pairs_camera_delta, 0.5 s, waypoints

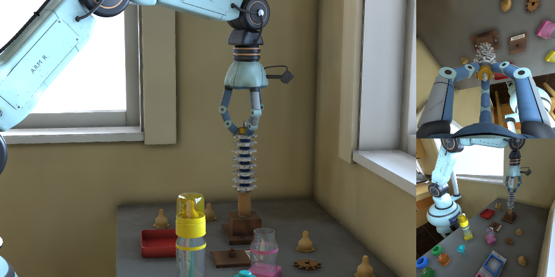R 83 -24 1437, -1 98 18, -60 14 -78, 27, tips 0 -21 147, 18 11 146, -20 11 147. Camera 1261, 0 -98 -18

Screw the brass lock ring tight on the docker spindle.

position x=-1 y=-1 z=+0 rotation rx=+0.0 ry=-58.5 rz=-10.9 grip=+11 thumb thumb_x=+0 thumb_y=-6 thumb_z=+0 index index_x=+6 index_y=+3 index_z=+0 middle middle_x=-4 middle_y=+3 middle_z=+0
